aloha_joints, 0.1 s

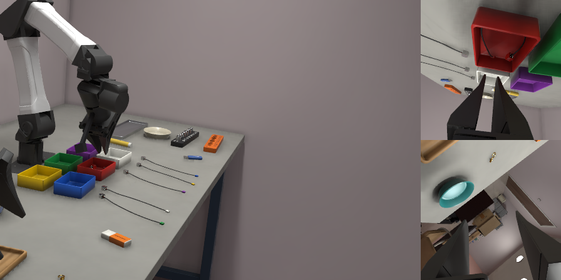R joints -39 -44 150 30 44 -3, 285 -328 113, 83 25 -50, 2 88 48, 75. L joints 21 -16 133 67 127 100, 255 296 64, 17 58 -80, -97 23 -3, 17. Camera 604 -1033 487, -5 97 -26, 99 8 12
[0.373, -0.283, 2.327, 1.168, 2.213, 1.747, 0.22, -0.687, -0.766, 2.626, 0.517, 0.765, -0.054, 1.00]

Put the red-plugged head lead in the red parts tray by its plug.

[0.501, -0.306, 2.236, 1.289, 2.259, 1.746, 0.79, -0.687, -0.766, 2.626, 0.517, 0.765, -0.054, 1.00]
